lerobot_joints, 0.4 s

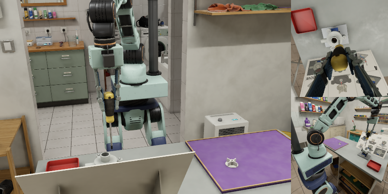R joints 21 36 5 65 -3 79 159, 591 -182 311, 0 0 -100, -9 100 0, 30. Torso joints 400. Base. Camera 1452 -252 636, -92 20 -34, 22 97 -2
{"j1.pos": 20.6, "j2.pos": 36.2, "j3.pos": 4.7, "j4.pos": 65.0, "j5.pos": -2.9, "j6.pos": 79.1, "j7.pos": 158.6, "grip.pos": 22, "t1.pos": 399.7, "forward.pos": 0.0, "left.pos": 0.0, "turn_left.pos": 0.0}

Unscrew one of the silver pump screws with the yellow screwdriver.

{"j1.pos": 19.8, "j2.pos": 35.8, "j3.pos": 4.7, "j4.pos": 66.5, "j5.pos": -2.9, "j6.pos": 78.0, "j7.pos": 159.4, "grip.pos": 0, "t1.pos": 399.8, "forward.pos": 0.0, "left.pos": 0.0, "turn_left.pos": 0.0}
